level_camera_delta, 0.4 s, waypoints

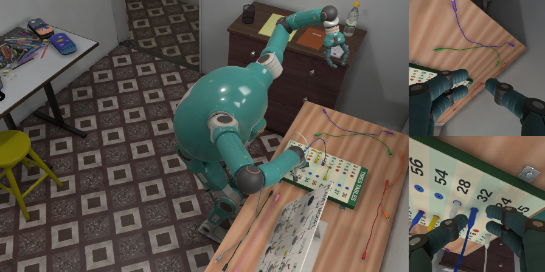R 400 1357 1123, 22 86 46, -98 20 9, 22, tips 0 -20 145, 12 19 146, -12 19 147. L 628 1114 1546, 30 86 -41, 95 -28 9, 21, tips 0 19 145, 12 -19 147, -12 -18 146. Base. Camera 2193, 0 72 69, 100 0 0

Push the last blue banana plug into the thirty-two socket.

R515513520508500497499t500500500i500499500m500500500 L500500500500500500501t500500500m500500500 B500500500
